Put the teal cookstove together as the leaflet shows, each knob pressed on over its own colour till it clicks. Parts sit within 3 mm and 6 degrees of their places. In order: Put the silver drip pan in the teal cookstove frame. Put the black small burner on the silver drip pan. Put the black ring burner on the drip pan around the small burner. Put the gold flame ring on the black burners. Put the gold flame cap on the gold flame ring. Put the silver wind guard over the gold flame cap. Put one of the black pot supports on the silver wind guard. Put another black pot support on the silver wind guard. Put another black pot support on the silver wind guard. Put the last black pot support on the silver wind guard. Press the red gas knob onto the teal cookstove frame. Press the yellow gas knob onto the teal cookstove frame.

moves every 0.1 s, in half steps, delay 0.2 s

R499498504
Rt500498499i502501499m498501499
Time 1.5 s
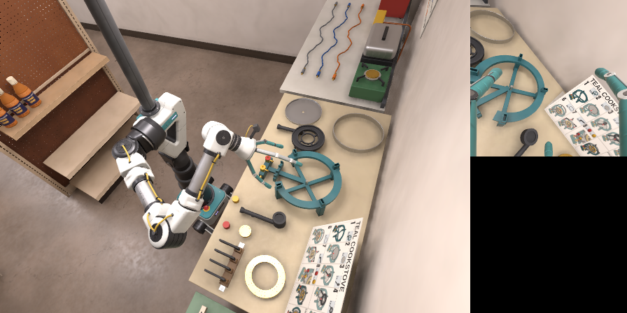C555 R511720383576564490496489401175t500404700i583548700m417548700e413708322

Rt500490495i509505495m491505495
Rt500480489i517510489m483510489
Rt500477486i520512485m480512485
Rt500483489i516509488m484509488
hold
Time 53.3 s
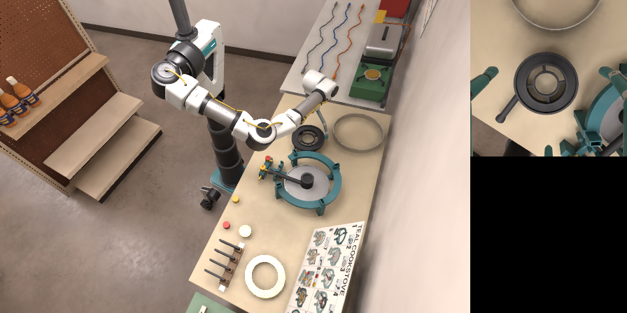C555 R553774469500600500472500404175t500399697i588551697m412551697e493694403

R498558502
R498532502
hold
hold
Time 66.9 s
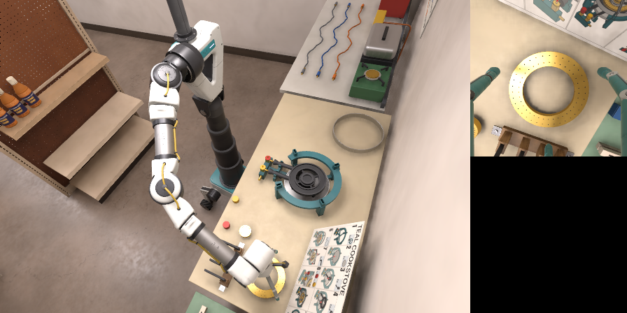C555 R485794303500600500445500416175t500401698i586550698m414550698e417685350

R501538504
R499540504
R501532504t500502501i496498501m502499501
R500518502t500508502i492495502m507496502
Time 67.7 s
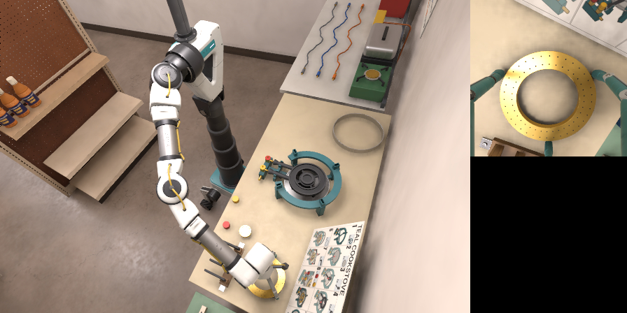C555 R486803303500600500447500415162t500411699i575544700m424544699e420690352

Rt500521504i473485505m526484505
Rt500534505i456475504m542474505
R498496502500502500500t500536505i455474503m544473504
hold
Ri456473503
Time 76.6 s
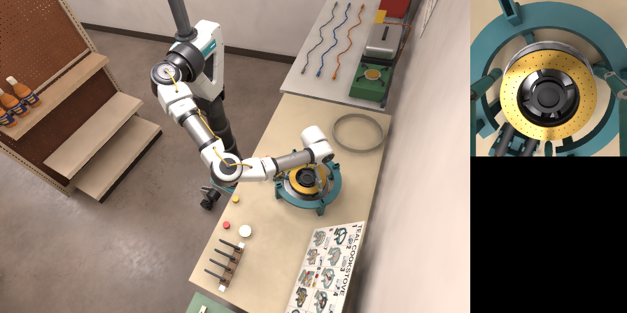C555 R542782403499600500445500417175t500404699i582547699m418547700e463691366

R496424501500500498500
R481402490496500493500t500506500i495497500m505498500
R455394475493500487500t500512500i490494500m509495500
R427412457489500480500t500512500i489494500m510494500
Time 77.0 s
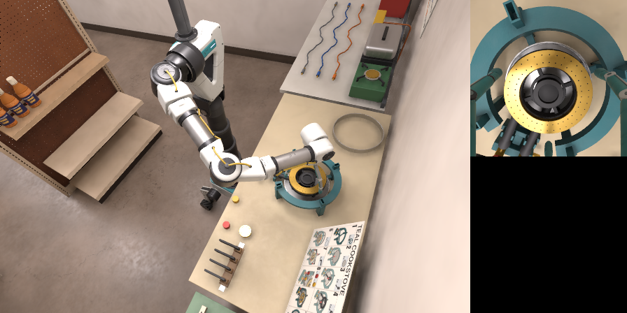C555 R541774403500600500445500417175t500404699i582547699m418547700e462686363

R402444440486500472500t500512500i490494500m509494500
R388476431483500471500t500512500i489494500m509494500
R381498426483500471500t500512500i489494500m509495500
R384510423485500477500t500512500i489494500m510495500
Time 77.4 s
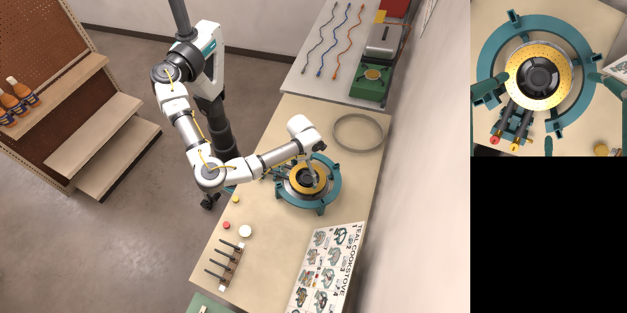C555 R530761395513599493445501417145t500421700i568539699m431539700e443680352

R393516415486500485500t500512500i489494500m510495500
R402518411488500494500t500512500i489494500m510495500
R406520408492500502500t500512500i489494500m510494500
R403520413496500509500t500512500i489494500m510494500
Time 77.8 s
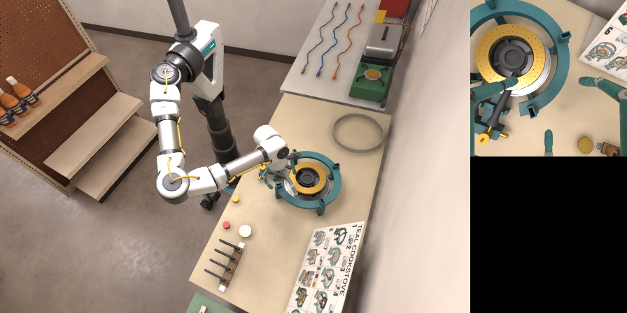C555 R512763381525595484445501416113t500438700i553531699m444533700e417676347

R393520424501500514500t500512500i490494500m510494500
R385522434508500517500t500505500i496497500m510494500
R382524440513502520500t500505500i496498500m504497500
R386528438517502523500i498499500m504497500
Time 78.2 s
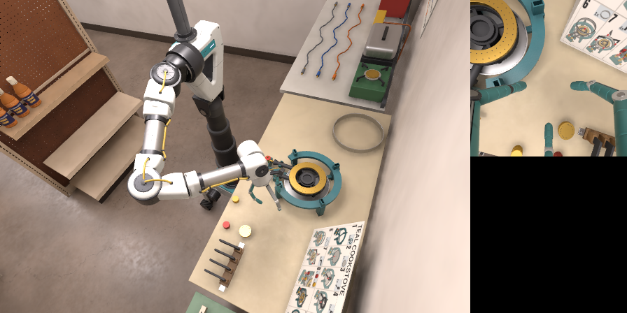C555 R495766367521596483445497416082t500453700i540523699m457525700e399672347

R391536434520500526500t500507499i492495499m507496499
R405548433520500524500t500501500i499499500m502499500
R424562443517500521500
R448576460514500515500e500512502
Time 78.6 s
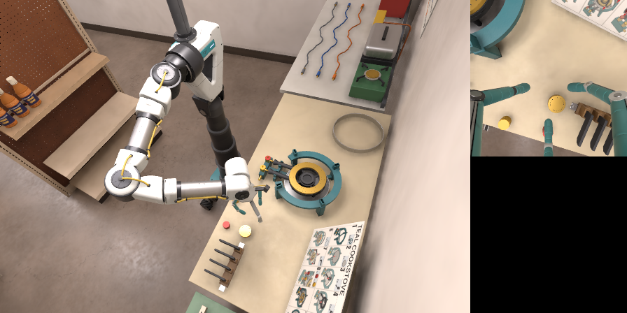C555 R476772357508599492445498416069t500459699i535520699m464520699e387668349

R470586478e516518498
R486582493
R496566501
R498544502
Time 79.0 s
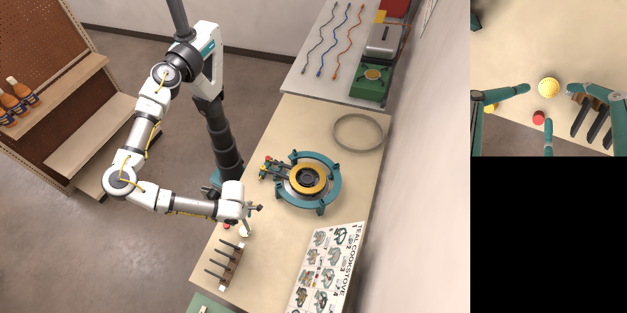C555 R466785351500600500445500416073t500457700i537521699m462522700e389670349

hold
hold
hold
hold
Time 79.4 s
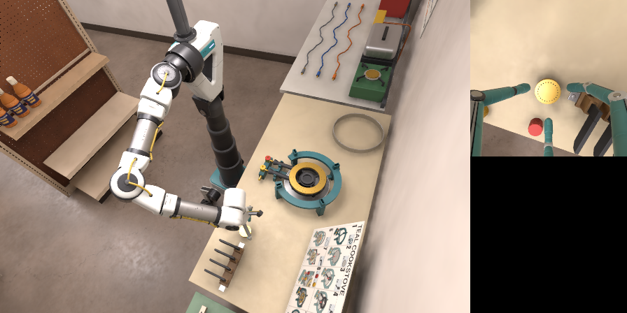C555 R466793351500600500445500416073t500457700i537521699m462522700e391673349

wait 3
R501496504
hold
hold
R501506504500498500500
R499516504500496500500
R499534504
R499544504498496500500
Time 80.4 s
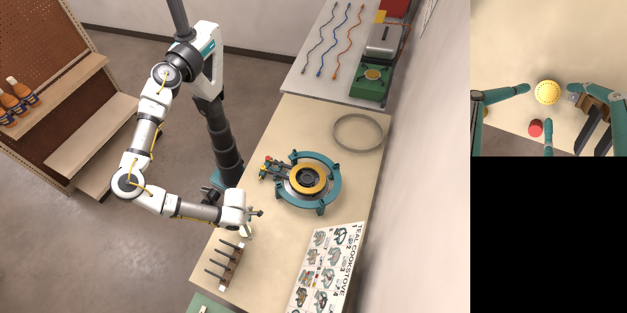C555 R467793351500600500446500416073t500457700i537521699m462522700e391673349

R501544504
R501536504t500503500i498499500m503499500
R499522504t500508500i493496500m508496500
Rt500512500i490494500m511494500
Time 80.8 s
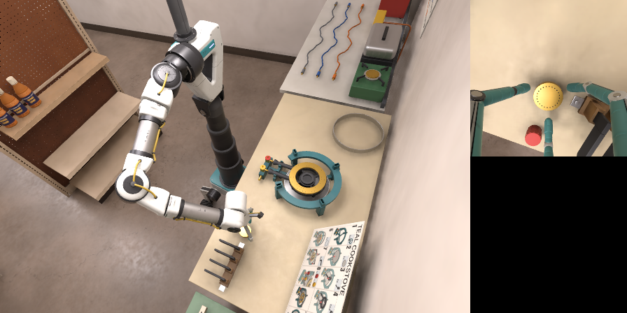C555 R467800351500600500447500415073t500457700i537521699m462522700e394677349

R499502504500502500500t500512500i490494500m511494500
R500498502t500504499i495497499m505497499
Rt500513496i484491495m517490494
Rt500525492i469482489m531481488
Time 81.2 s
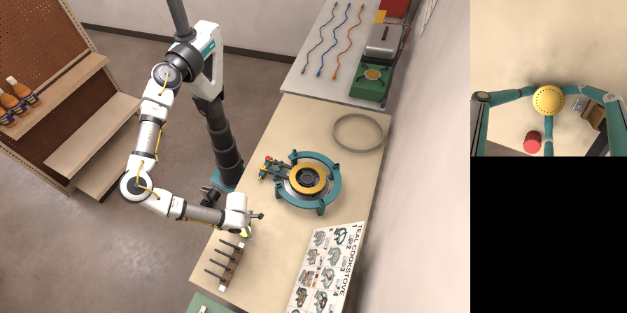C555 R467802351500600500447500415052t500468700i528516700m472517700e394677349

R498496502500502498500t500532489i461478484m539477483
Rt500531490m538476484
Rt500529491
R501496504500502500500i462477484
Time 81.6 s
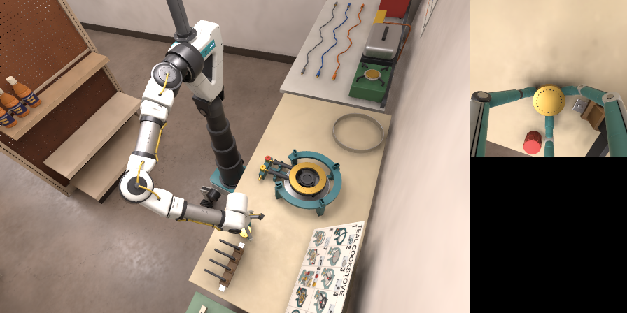C555 R467802351500600500446500416049t500471698i527516699m474517699e394677349

hold
R501494504
R498484502
R498468502
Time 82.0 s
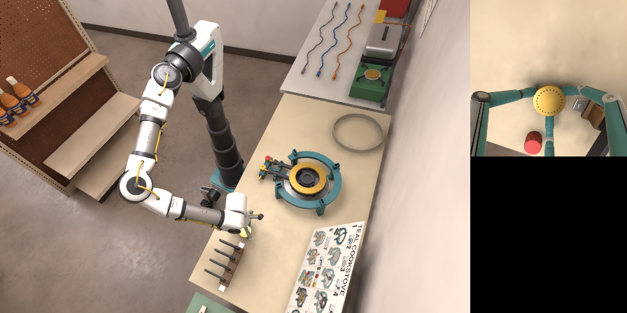C555 R467802351500600500446500416048t500471698i527516699m474517699e394677349

R498436502i462478484m538474483
R501406504
R503378505
R508368510
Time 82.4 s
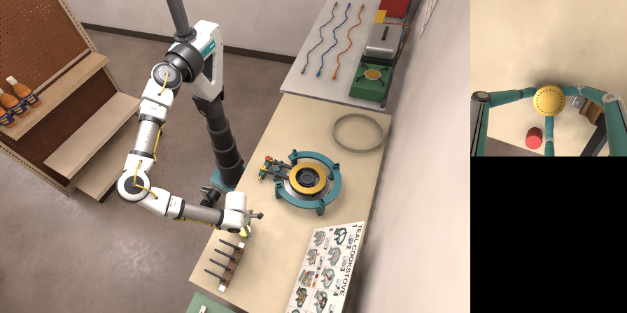C555 R466797351500600500446500416048t500470698i527516699m474517699e391674349

R528370524
R550384540
R577414561
R596444573e585514485
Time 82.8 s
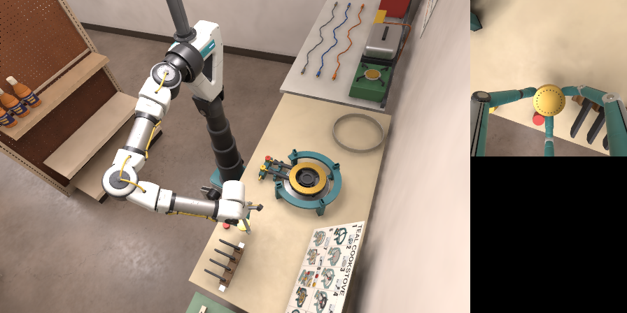C555 R469776353501600500445500416048t500470698i527516699m473517699e388668349

R606472581e606524487
R611486584e615528491
R613494585e625532499
R614496587
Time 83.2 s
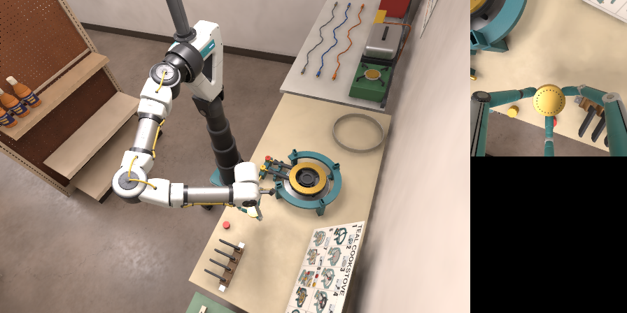C555 R485767364500600500446500416048t500470698i527516699m473517699e404671346

R614496587
R614496587
R614496587
R614498587
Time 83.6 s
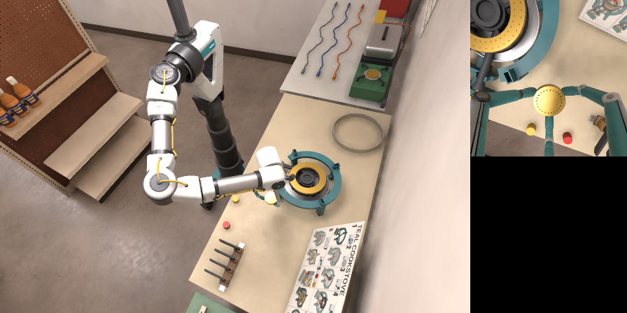C555 R504767377500600500446500416048t500470698i527516699m473517699e425676348

R611498586i462478484m537473483
R611498586
R609498584
R604502579
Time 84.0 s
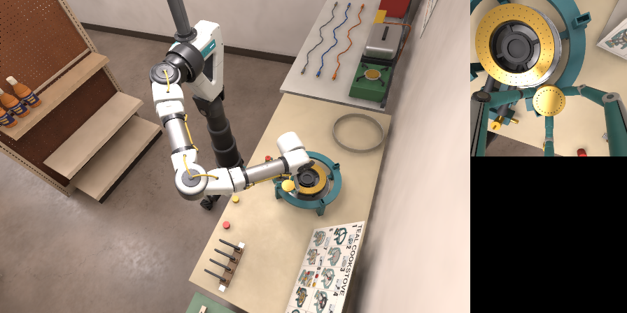C555 R523768390500600500446500416048t500470698i526516699m473516699e447681354

R582520564
R557538545m538475484
R528548524
R511542512
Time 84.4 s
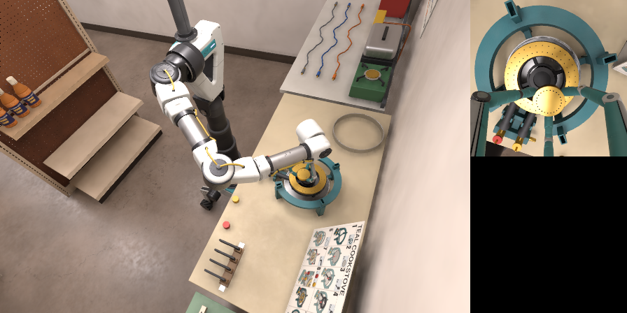C555 R539769402499600500446500416048t500470698i526516698m473516699e462684363

R501526504
R499512504
hold
hold
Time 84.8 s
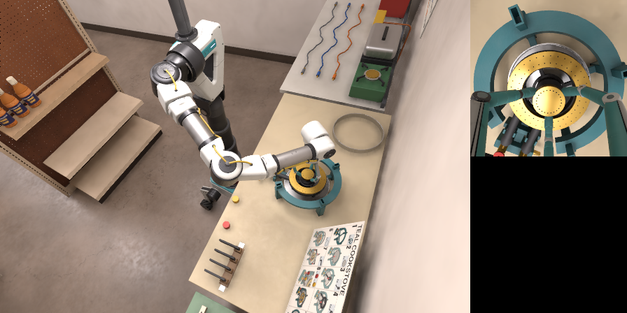C555 R542776404500600500445500416048t500470698i526516698m473516699e464687365

hold
R500502502496500501500
R500508502494500499500
R503512503
R501512504
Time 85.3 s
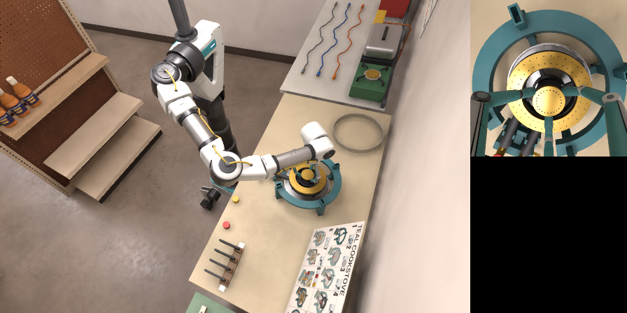C555 R542777404500600499446499416048t500470698i526516698m473516699e464687365

R500510502498500500500
R498510502t500528492i463477485m539475483
R498512502
R498512502
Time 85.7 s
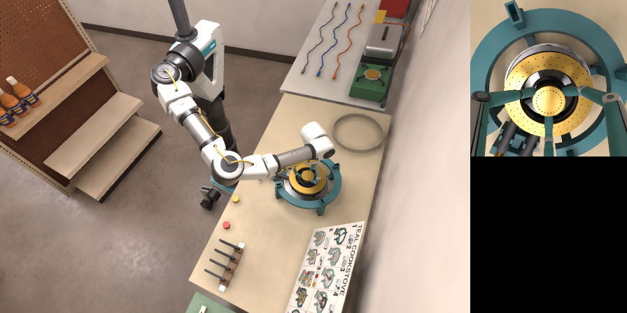C555 R542779404500600497446498416048t500470698i526516698m473516699e465688366

R498508502
hold
hold
hold
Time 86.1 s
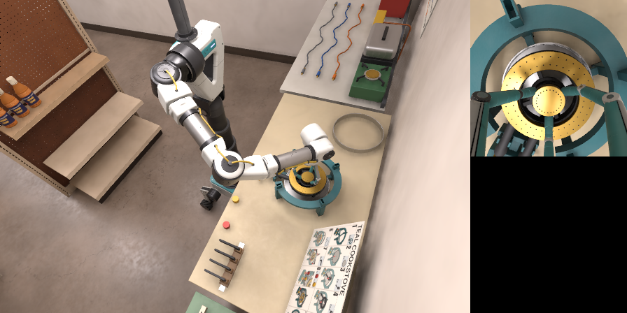C555 R542782403500600497446497416048t500470698i526516698m473516699e465689367

R501498504t500522495i472482490m530481489
Rt500507499i490494498m510493498
Rt500499500i500501500m499500500
Ri501501500m499500500
Rt500498500i501501500m499501500
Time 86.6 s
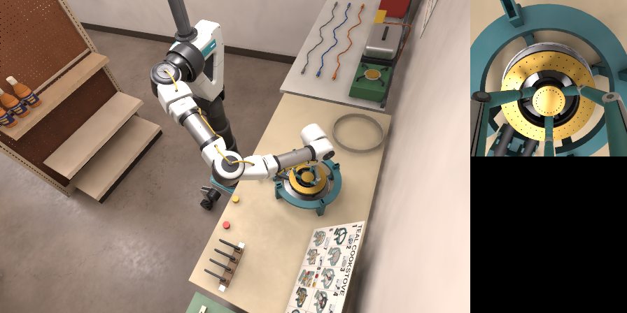C555 R542782404500600497446497416050t500469699i527516699m472517699e465689367

R498498502t500498500i501500500m499500500
Rt500494500i505502500m495502500
Rt500493500i506503500m493503500
Rt500495501m495502500
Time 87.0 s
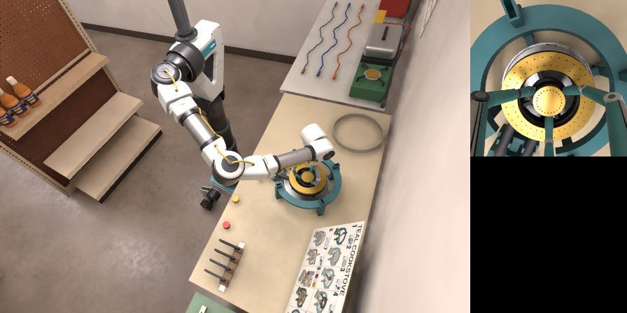C555 R542782404500600497446498416057t500465698i530518699m469518699e465689367

Rt500497501i503501500m498501500
R498496502
R498486502
R499470504t500503500i498499500m502499500
R504446509500494498500t500508500i493496500m507496500
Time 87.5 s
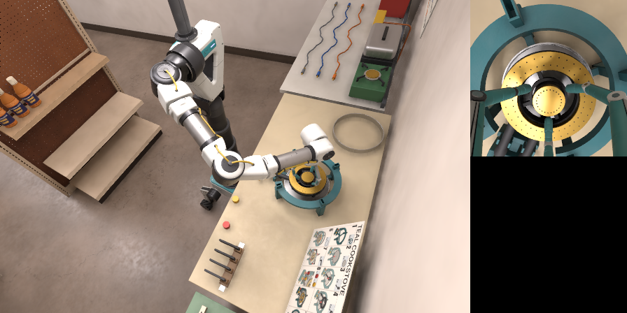C555 R542782404500600497446497416068t500459699i535520699m465520699e465688366

R508430517499486494500t500512500i490494500m510494500
R514440528498474490500t500512500i490494500m510494500
R519464539497466486500t500512500i490494500m510494500
R523484546496458482500t500504499i496498499m505497499
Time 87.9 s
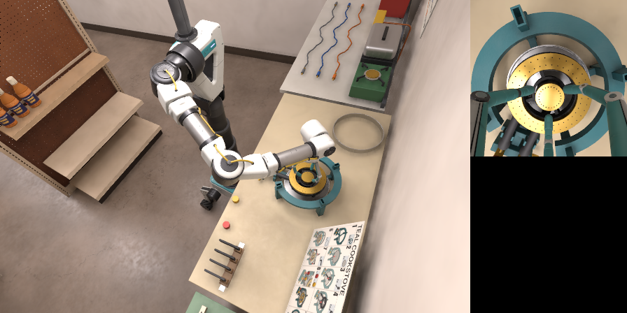C555 R543773405502600497449498414049t500470700i527515699m472516700e465684365

R525492548496456482500t500513496i484491495m517490495
R524492550496456480500t500502500i498499500m503499500
R524494550494456481500t500506499i493496499m508496498
R524494550492456481500t500515496i482490494m518490494
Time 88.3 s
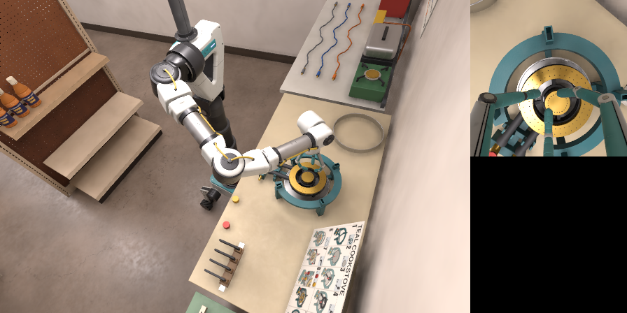C555 R548770412512599496470500405019t500483697i514508696m487507697e467683365

R525494550492456481500t500497502i503502502m496502502
R525494550490456482500t500491503
R525494550490456482500
R525496550488454484500
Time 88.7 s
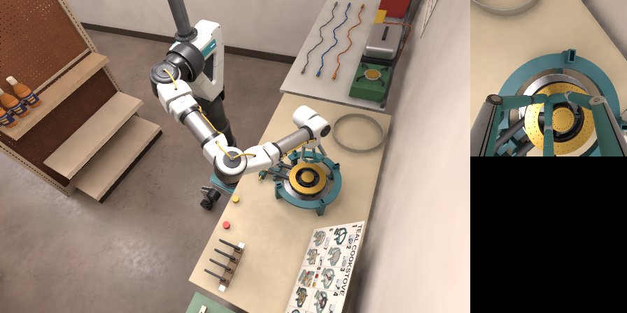C555 R553770419523597496495497400011t500486698i510506697m490505697e469683367

R528496551487454487500
R528498553486454491500
R530498551486454493500
R530500553485454495500
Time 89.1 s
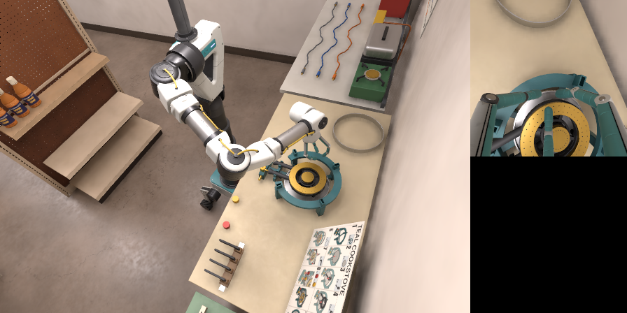C555 R558769427532595497520490403028t500479699i517510700m482510700e473682369

R530500553485454497500
R532500552485454499500
R532500552486454501500
R532500552486454501500
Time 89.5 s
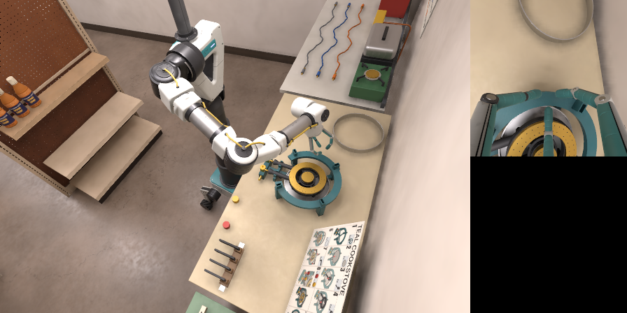C555 R563769435535594498544481412028t500479699i517510700m482510700e479681375

R532500552486454501500
R532500552486454501500
R532502552485452499500
R532500552485452499500
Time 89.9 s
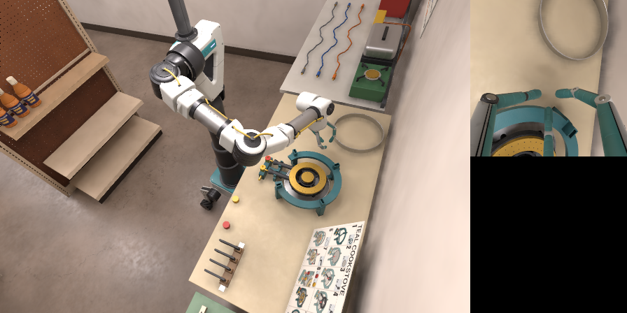C555 R569770443535594500566475429028t500479699i517510700m482510700e486679382

R530500553485452499500
R530500553485454499500
R530502553487454499500
R532502552487454499500
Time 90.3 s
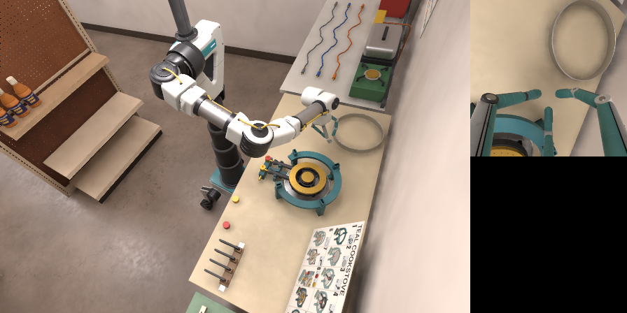C555 R575770452534594501582470452028t500479699i517510700m482510700e492678389

R532502552487454499500
R533500554485454499500
R533502554485452499500
R532508552485452497500
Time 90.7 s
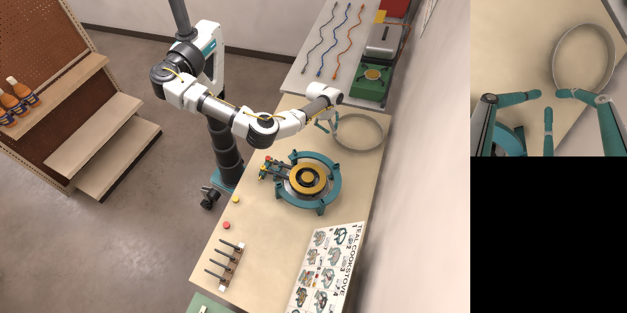C555 R580771460534594504592468477028t500479699i517510700m482510700e497678397

R530520551487454497500
R526542543489462498500
R520564536491470498500
R512584524494480499500
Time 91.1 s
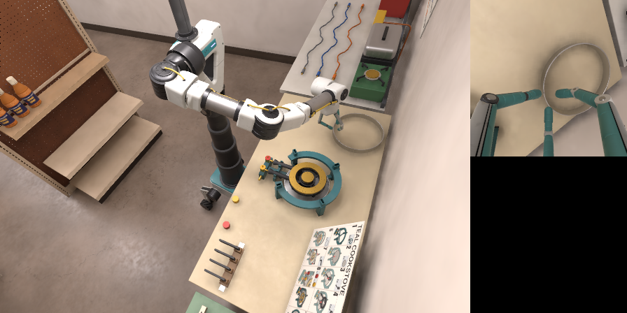C555 R586773468534594505594466505028t500479699i517510700m482510700e500679406

R505592513
R501580504
R498560502
R498534502
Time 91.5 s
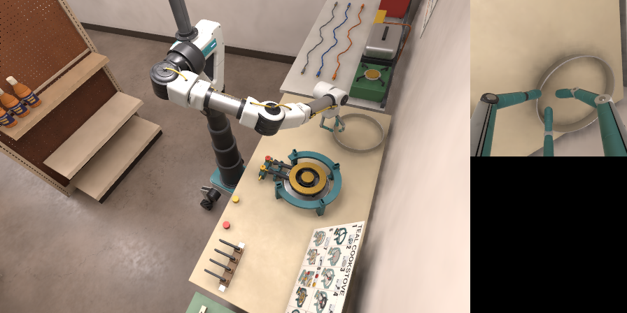C555 R588786472533594506593467517028t500479699i517510700m482510700e500687414

hold
hold
hold
hold
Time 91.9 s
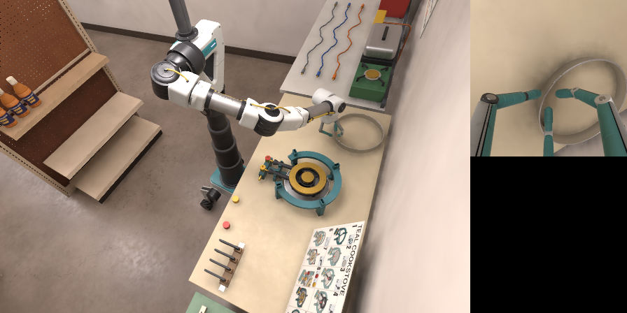C555 R588793472533594506593466517028t500479699i517510700m482510700e500689415

R498508502500498498500
R498518502500496498500
R501536504500496498500
R503546503500496498500
R503546505
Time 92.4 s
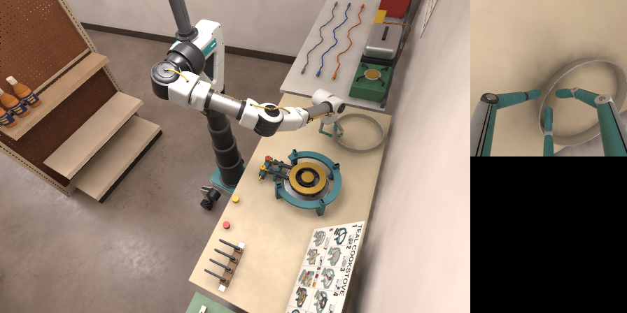C555 R588795472534594506592466518028t500479699i517510700m482510700e499691416

R500538502t500503500i498498500m503498500
R500522502t500505500i496497500m505497500
Rt500505500i496497500
R498502502t500505500i496497500m505497500
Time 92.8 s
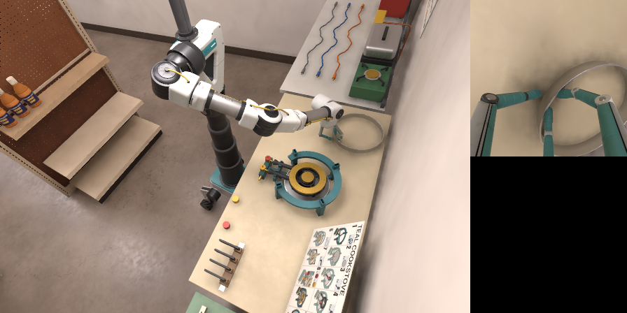C555 R589802472534594506592465519025t500481699i516510700m484509700e499695420

Rt500505500i496497500m505497500
R498498502500502500500t500505500i495497500m505497500
Rt500505500i495497500m505497500
R498498502t500505500i495496500m505497500
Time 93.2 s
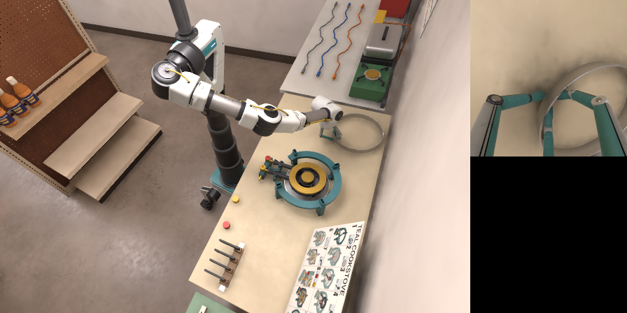C555 R589803472534594506592465519012t500488699i511507700m490506700e498695420

R498498500500502500500t500505500i495496499m506497499
Rt500499500i495496500m505497499
Rt500507497i492495496m508494496
Rt500518492i479487489m522486488
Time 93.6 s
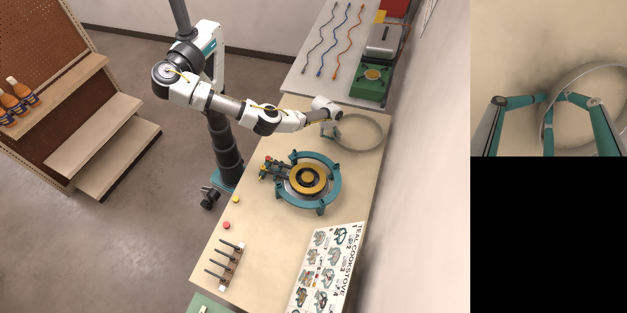C555 R588803472534594506592465518003t500491700i507505700m494504700e499695420

R498498502500502500500t500529486i467480479m535479479
Rt500531485i464478477m538478476
R498494502
R498484502
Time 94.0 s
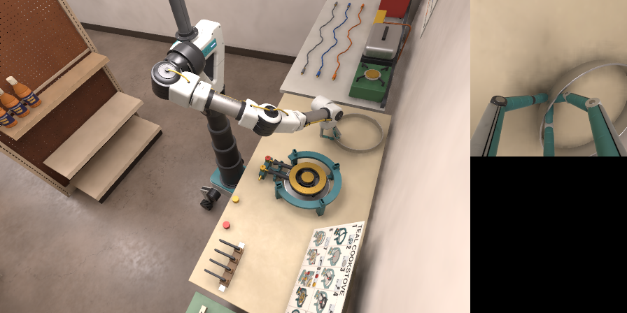C555 R588803472534594506592466517000t500494698i504503699m497503699e499695421

R498470502
R498442502
R498414502
R498386500
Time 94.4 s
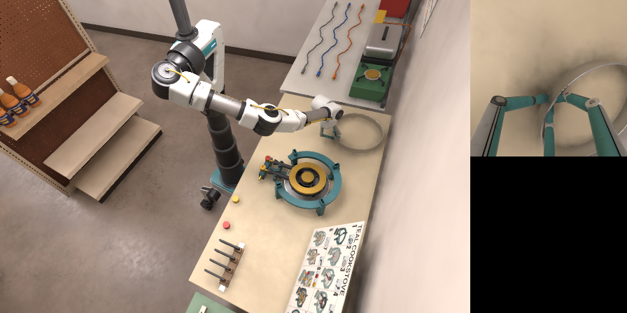C555 R588800472534594506592466517000t500494698i504504699m497504699e499693419

R493372495502502500500
R477370487502506500500
R457380473500510500500
R433404456500516500500
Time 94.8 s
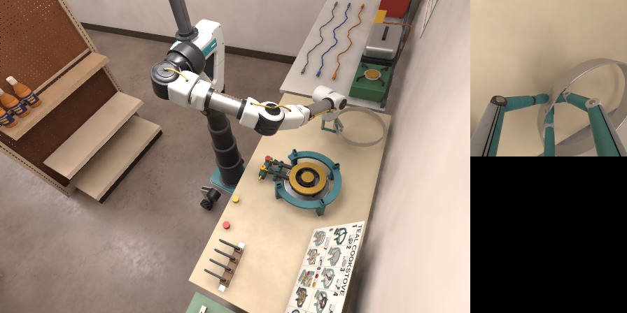C555 R588783472534594506592466516000t500495697i504504699m497504699e501682410

R413432440500522502500
R398460429500526502500e457470401
R393478424500528502500
R391488424500528502500
